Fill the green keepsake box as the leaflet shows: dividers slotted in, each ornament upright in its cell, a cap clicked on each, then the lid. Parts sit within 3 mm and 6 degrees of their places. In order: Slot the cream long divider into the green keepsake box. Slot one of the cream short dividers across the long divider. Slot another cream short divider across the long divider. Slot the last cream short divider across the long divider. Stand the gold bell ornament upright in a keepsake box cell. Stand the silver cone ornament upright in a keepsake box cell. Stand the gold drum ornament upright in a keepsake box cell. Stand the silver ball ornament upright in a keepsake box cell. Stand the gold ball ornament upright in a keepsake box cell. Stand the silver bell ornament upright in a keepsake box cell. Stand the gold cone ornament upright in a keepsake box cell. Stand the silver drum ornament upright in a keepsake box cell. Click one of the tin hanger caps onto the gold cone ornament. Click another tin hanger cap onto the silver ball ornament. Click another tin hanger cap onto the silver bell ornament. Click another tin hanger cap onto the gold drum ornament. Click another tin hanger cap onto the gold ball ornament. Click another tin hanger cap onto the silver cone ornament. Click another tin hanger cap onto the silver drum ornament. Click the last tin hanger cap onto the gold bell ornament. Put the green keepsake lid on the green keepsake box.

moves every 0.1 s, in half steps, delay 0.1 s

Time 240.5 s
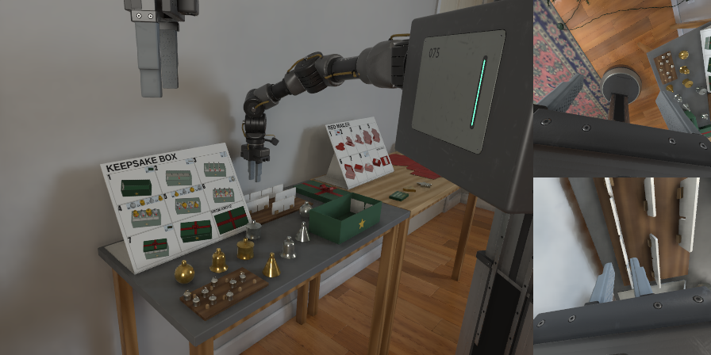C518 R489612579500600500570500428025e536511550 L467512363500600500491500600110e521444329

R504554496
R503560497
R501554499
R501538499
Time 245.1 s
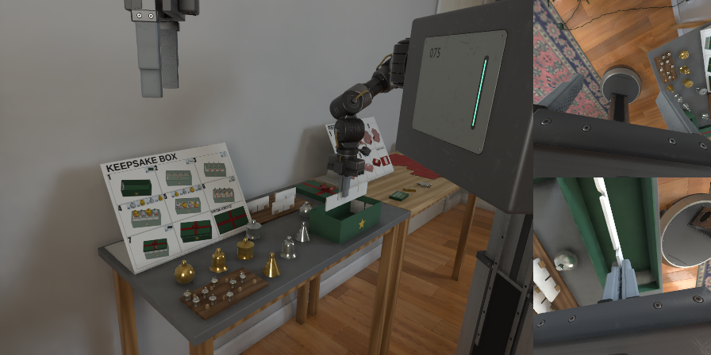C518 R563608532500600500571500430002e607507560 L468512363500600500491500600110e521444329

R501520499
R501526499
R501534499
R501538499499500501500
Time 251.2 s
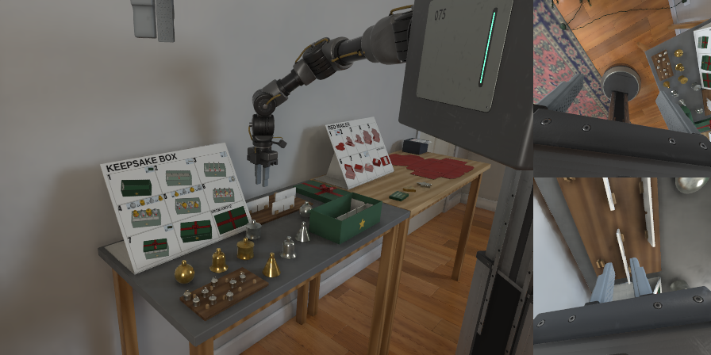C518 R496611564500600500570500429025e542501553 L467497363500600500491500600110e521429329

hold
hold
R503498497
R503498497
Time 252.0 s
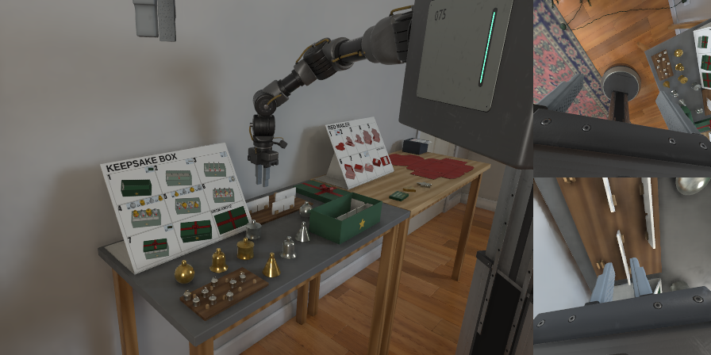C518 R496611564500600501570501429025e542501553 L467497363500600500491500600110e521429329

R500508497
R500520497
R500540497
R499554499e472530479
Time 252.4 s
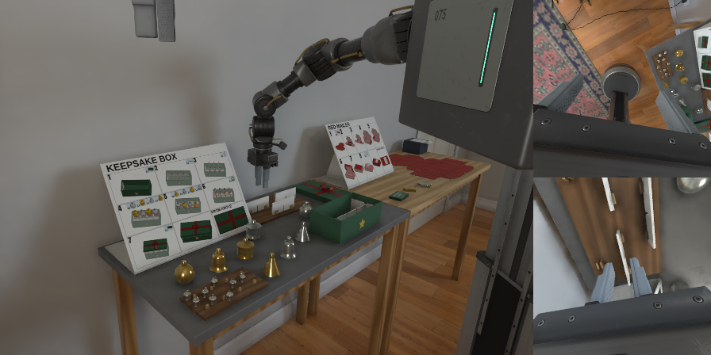C518 R496613564500600501570500429025e541502552 L467497363500600500491500600110e521429329

R500560500
R501554499
R504538499
R501522499
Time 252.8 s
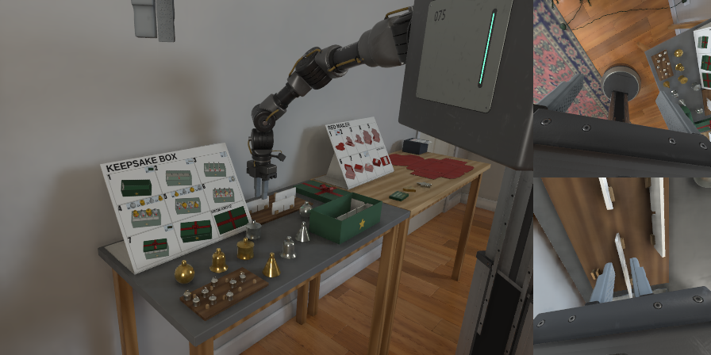C518 R495625564500600500570500429025e536509548 L467497363500600500491500600110e521429330

R503510500
hold
hold
R501498499500500500475
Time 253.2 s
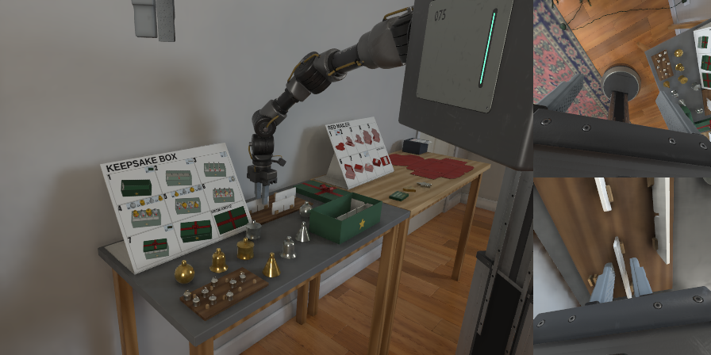C518 R496628564500600501570500429025e536512547 L467497363500600500491500600110e521429330

hold
hold
hold
hold
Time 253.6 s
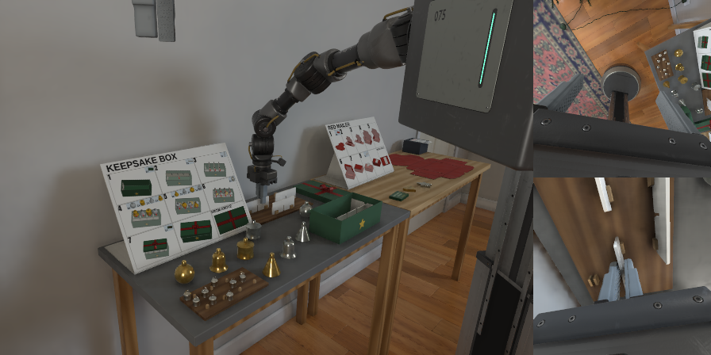C518 R496628564500600500570500429009e535512547 L467497363500600500491500600110e521429330

hold
R501500499
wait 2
R501486499
R501466499
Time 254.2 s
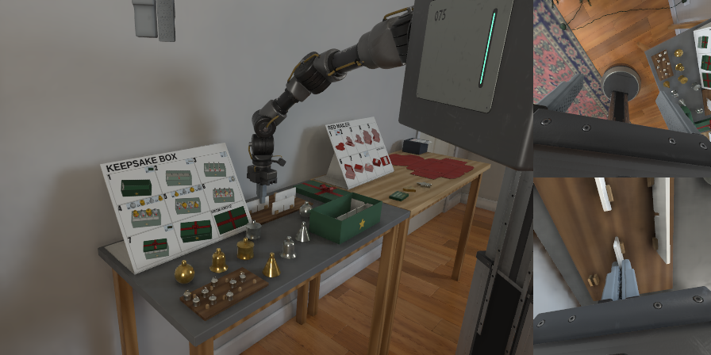C518 R496628563500600500570500429002e535512547 L467497363500600500491500600110e521429330

R503436497
R510412496
R523412487500492500500
R536430480499482499500
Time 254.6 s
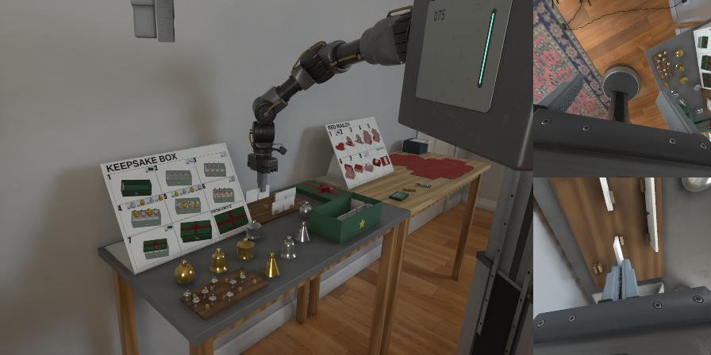C518 R496614563500600501571501429002e540504552 L467497363500600500491500600110e521429330

R542454474499470499500
R543474476499462499500
R546490473500458500500
R552496470500458500500
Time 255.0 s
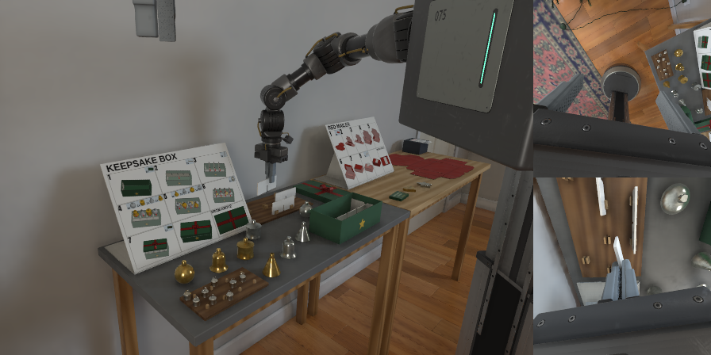C518 R504606559500600500584500446002e550496557 L467497363500600500491500600110e521429330

R556498466500458500500
R558498465500458500500
R558500465500458500500
R556500466500458500500
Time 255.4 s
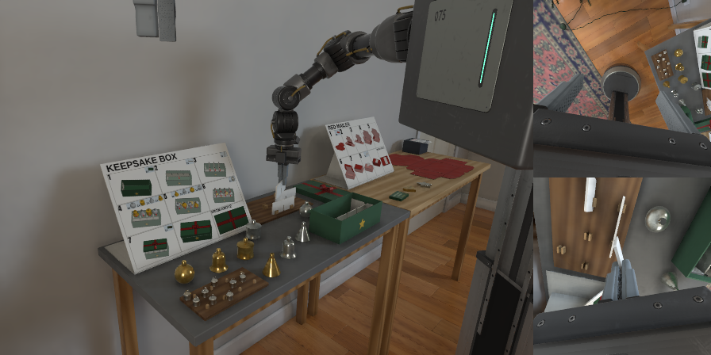C518 R515606552500600501596501473002e559495560 L467497363500600500491500600110e521429329

R553500466499458499500
R555500468499458499500
R558502468500458500500
R558500468500458500500
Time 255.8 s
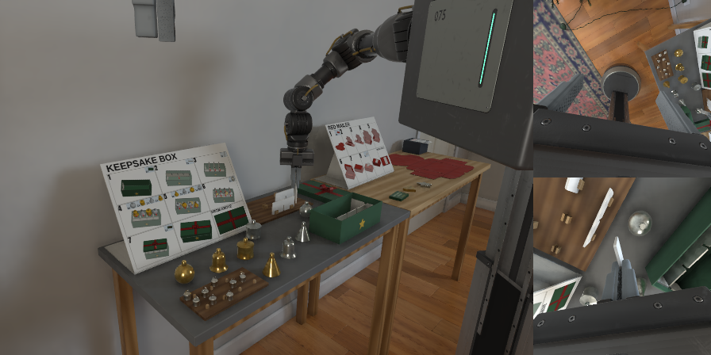C518 R526606546500600500600500503002e566493562 L467497363500600500491500600110e521429329

R556500466500458500500
R556500466500458500500
R553500466500458500500
R556500466499458499500
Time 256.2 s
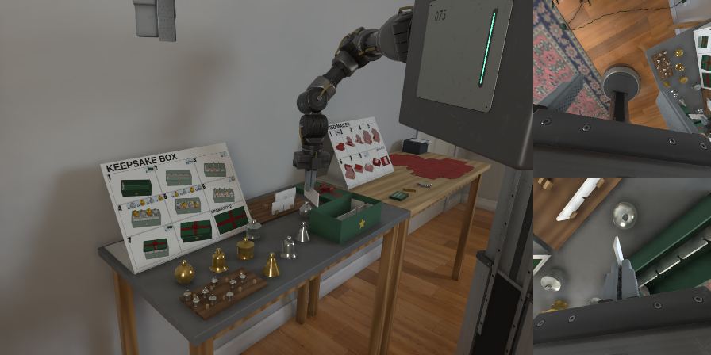C518 R536607540500600501596500528002e572492563 L467497363500600500491500600110e521429329

R556500466499460499500
R556500466500460500500
R550500469500460500500
R546500473500464500500
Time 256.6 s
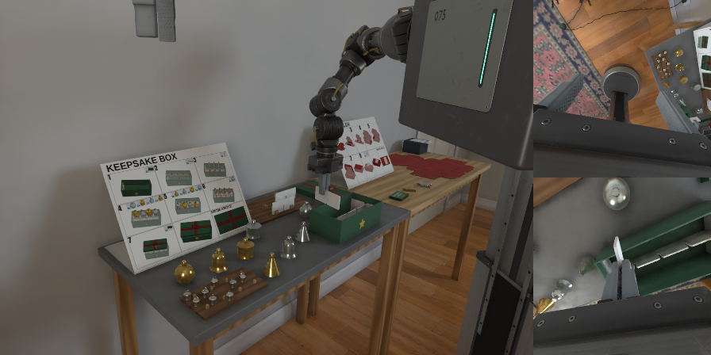C518 R548607533500600501581500558002e576490563 L467497363500600500491500600110e521429329

R536500480500474500500
R524500485499484501500
R512500492500492500500
hold
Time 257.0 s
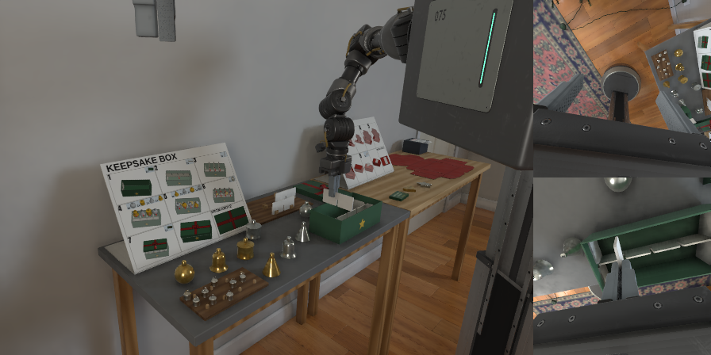C518 R554607530500600500571500570002e578490563 L467497363500600500491500600110e521429329

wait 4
R500500497
hold
hold
R500498497
hold
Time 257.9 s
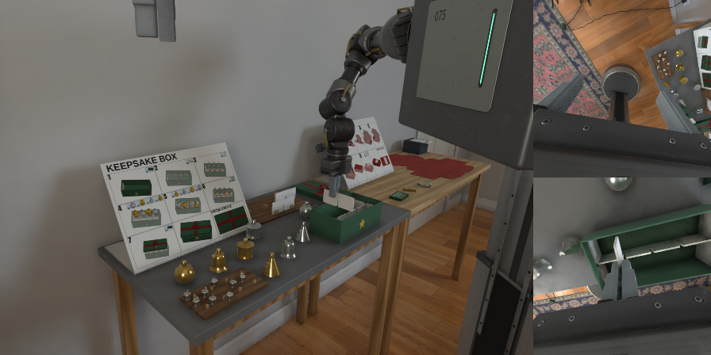C518 R554607529500600501570500571002e578490563 L467497363500600500491500600110e521429329

hold
R503512500
R504528499
R504544499
R501552499
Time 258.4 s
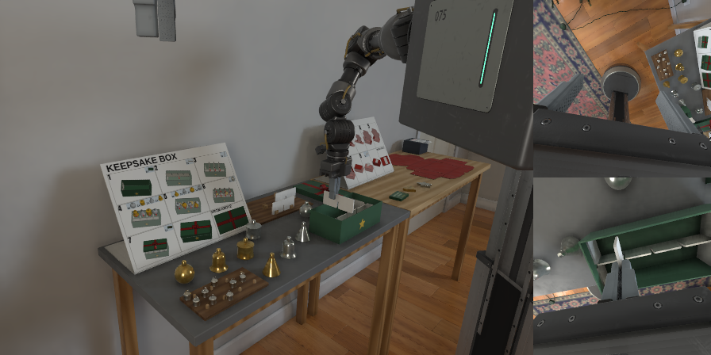C518 R555609529500600500570500571002e576491563 L467497363500600500491500600110e521429329

R500552500
R501546499
R501546499
R501548499
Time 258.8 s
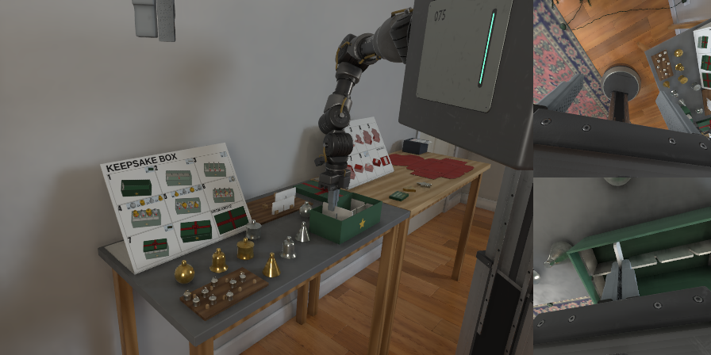C518 R555620529500600500570500571002e568497562 L467497363500600500491500600110e521429329

R500542497
R500528497e492524494
R500514497e501512499
R504504499500500500514e503504500
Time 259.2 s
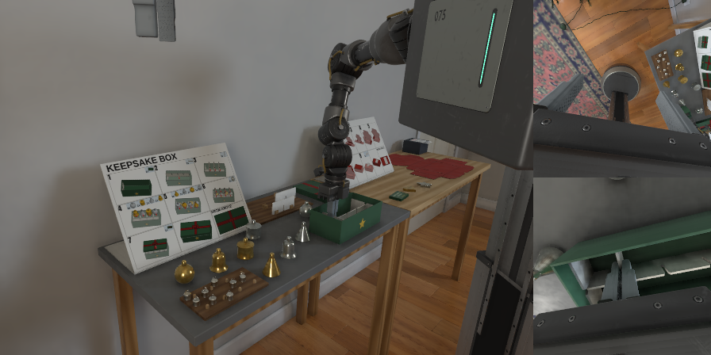C518 R554628529500600500570500571002e562503560 L467497363500600500491500600110e521429329

hold
hold
hold
R500500500
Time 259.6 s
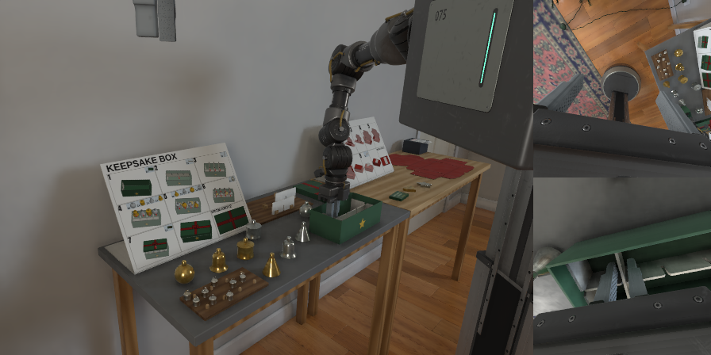C518 R555629529500600500570500571016e563504560 L467497363500600500491500600110e521429329

hold
hold
hold
R500486497
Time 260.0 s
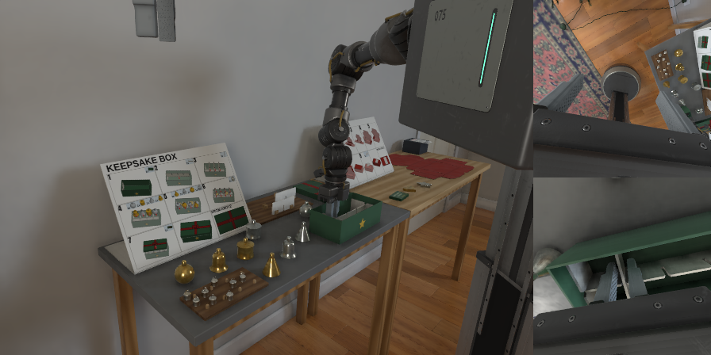C518 R555629529500600500570500571016e563504560 L467497363500600500491500600110e521429329

R500468497
R501440499
R501416499
R500394500
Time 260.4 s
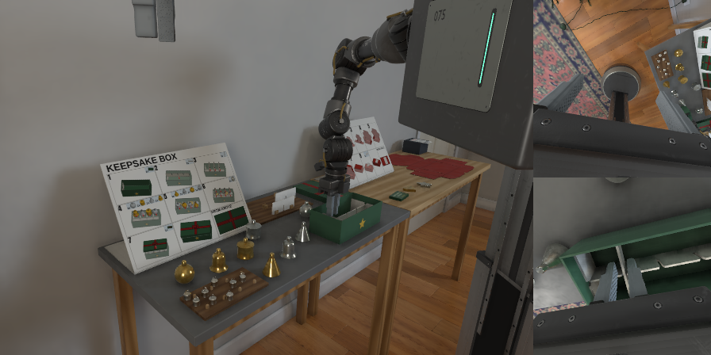C518 R555623529500600500570500571016e566499561 L467497363500600500491500600110e521429329

R499392501500502500500
R490422510500514500500
R480462519500528500508
R471492527500538500500
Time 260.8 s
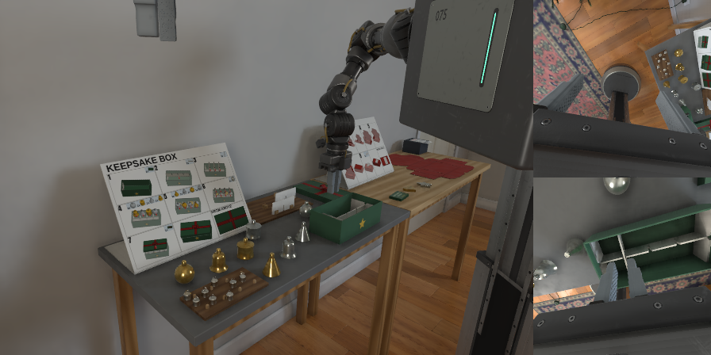C518 R553603531499600500574500567016e579487563 L468497363500600500491500600110e521429329

R468504530500540500500
R468508533500540500500
R471508530500540500500
R469506529500540500500
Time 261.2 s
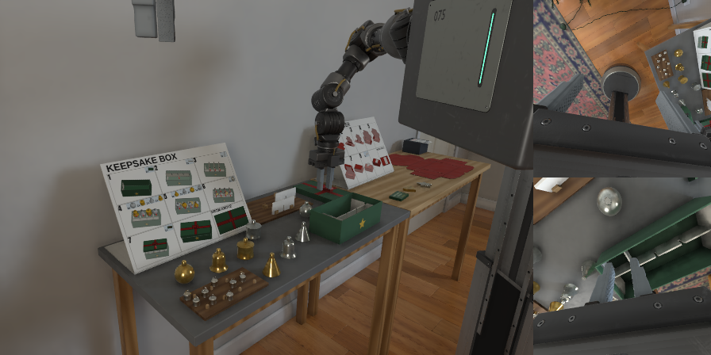C518 R547604537500600500590500544024e579487563 L467497363500600500491500600110e521429329

R469506529500542500500
R469508532500540500500
R469508532500540500500
R468508530500540500500
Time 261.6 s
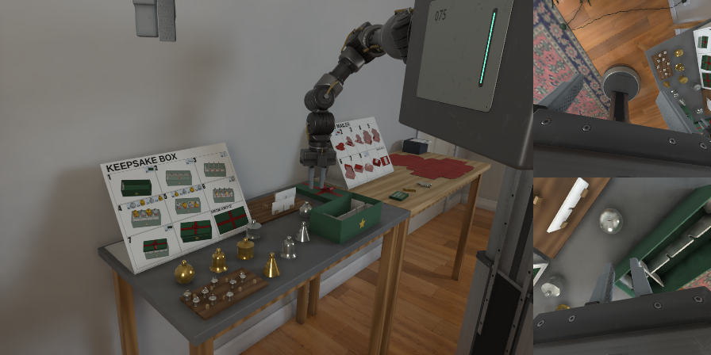C518 R541605544500600500599500516024e577488563 L467497363500600500491500600110e521429329

R468508530500542500500
R469508532501542501500
R469508532501540501500
R468506530500540500500
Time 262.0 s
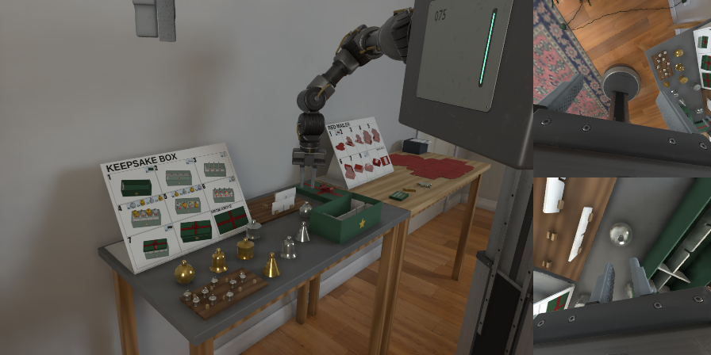C518 R535607550500600500600500491024e573490563 L467497363500600500491500600110e521429329

R468506530500540500500
R468508530500540500500
R471508530501540499500
R469508532501542499500
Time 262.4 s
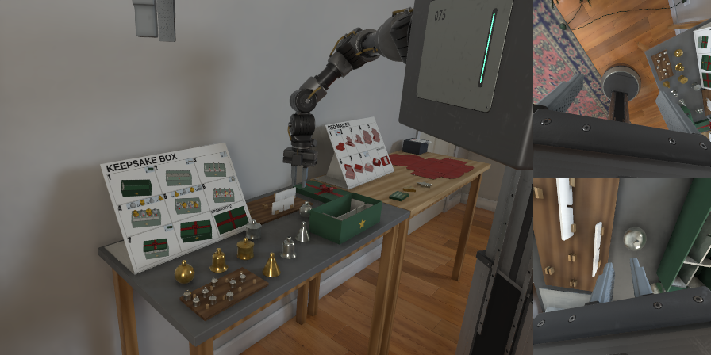C518 R528609557500600499592500460024e569492562 L467497363500600500491500600110e521429329

R469506532501542501500
R472506529501538501500
R475506523501532501500
R481504518500524500500
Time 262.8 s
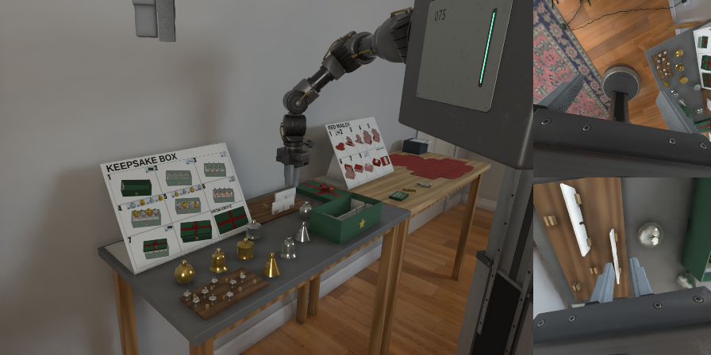C518 R522611563500600500577500436024e565495561 L467497363500600500491500600110e521429329

R488502511500516500500
R496500504500508500500
hold
hold
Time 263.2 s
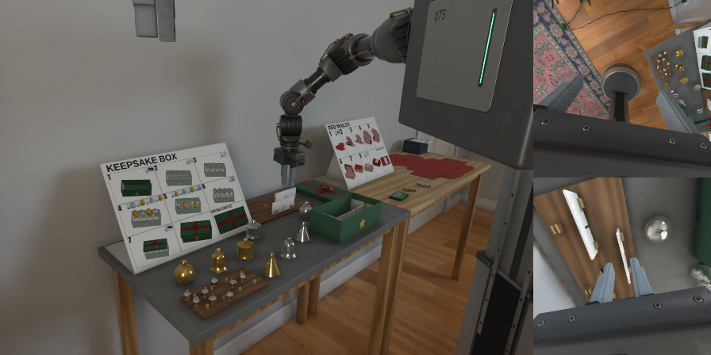C518 R519611566500600500570500429024e562497561 L467497363500600500491500600110e521429329

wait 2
R501508499
R501520499
R501540499
R499556499
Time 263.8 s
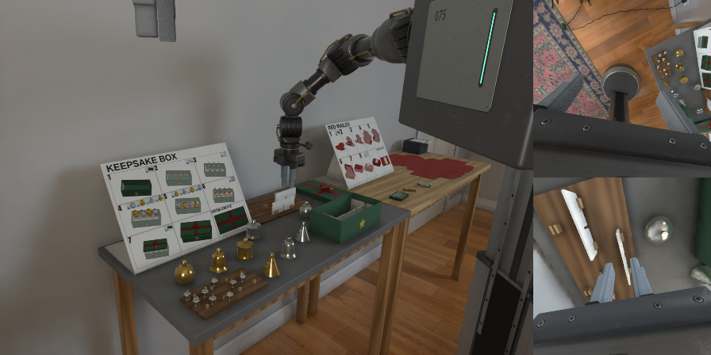C518 R519613566500600500570500429024e561498560 L467497363500600500491500600110e521429329

R500560497
R501554499
R501538499
R501524499
